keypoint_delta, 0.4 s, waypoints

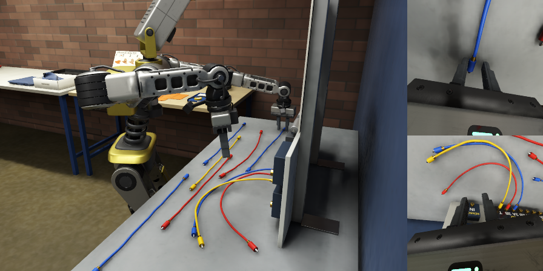R 55 362 796, 14 99 0, 1 0 100, 28. L 388 554 1479, 8 99 15, -88 0 47, 29. Base. Camera 569, -1 37 93, 100 1 0

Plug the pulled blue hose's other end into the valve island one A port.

R500500500 L500477500500501500500501500 B500500500
